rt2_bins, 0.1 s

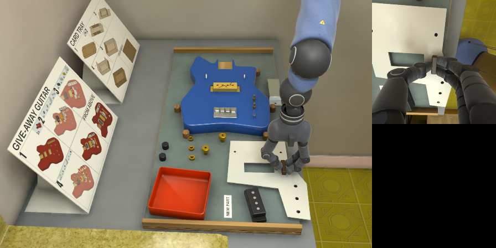R 537 -48 44, -1 0 -100, -96 -28 1, 7, tips 0 -15 175, 15 15 177, -15 15 177. Base. Camera 490 762 911, 29 -68 -67, -93 -35 -5

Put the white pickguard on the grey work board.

0 127 128 126 128 128 128 255 128 128 128 128 128 128 128 128 128 128 128 128
